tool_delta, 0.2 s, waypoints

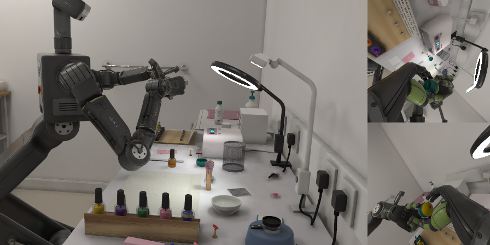R -45 182 1620, -20 27 94, 93 -24 27, 57, tips 15 11 124, 24 83 126, 6 83 126, -10 41 62, -22 40 56. L -51 187 1637, 21 -25 -95, -31 -94 18, 34, tips 15 -22 124, 24 -70 125, 6 -70 125, -10 -43 56, -22 -42 51. Base. Camera 455, 1 21 98, 100 -3 0

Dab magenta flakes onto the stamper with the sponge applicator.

R500500495500500500499t500500500i500499500m500500500r500501501l501500501 L500500500500500500485t503470490i498516496m500515494r500500500l501500500 B500500500
